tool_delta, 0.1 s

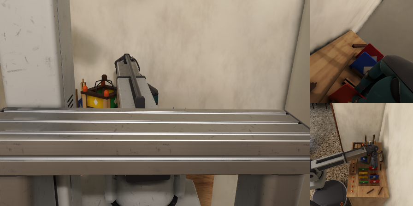R -11 454 1244, 0 100 -1, 99 0 -14, 0, tips 16 40 121, 21 54 120, 6 53 123, -8 30 72, -17 30 64. Base. Camera 1492, 1 33 95, 100 -3 0

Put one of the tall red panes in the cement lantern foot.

R500499482t501510496i500497499m499494497r500500499l501500500 B500500500
